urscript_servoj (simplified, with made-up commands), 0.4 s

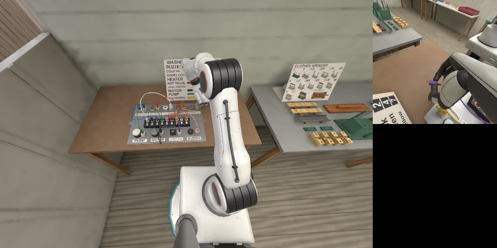R joints -13 41 82 -59 105 147, 633 -10 98, 26 -28 -92, -86 -50 -8, 1, tips 24 49 154, 26 79 157, 9 64 89, -14 61 79, -31 59 72. Torso joints 537. Base. Head 0 56. Camera 13 157 751, 55 0 -83, 0 -100 0
servoj([-0.2351, 0.7109, 1.4241, -1.0333, 1.8247, 2.5643])
rq_move(254)
set_thumb([0.024, 0.049, 0.154])
set_index([0.026, 0.079, 0.157])
set_middle([0.009, 0.064, 0.089])
set_ring([-0.014, 0.061, 0.079])
set_little([-0.031, 0.059, 0.072])
set_torso([0.537])
set_base([0.000, 0.000, 0.0000])
set_head([-0.0001, 0.9843])

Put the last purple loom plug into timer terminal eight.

servoj([-0.1399, 0.6054, 1.3970, -0.7281, 1.9937, 2.2919])
rq_move(255)
set_thumb([0.028, 0.076, 0.139])
set_index([0.032, 0.053, 0.139])
set_ring([-0.015, 0.061, 0.079])
set_little([-0.030, 0.059, 0.072])
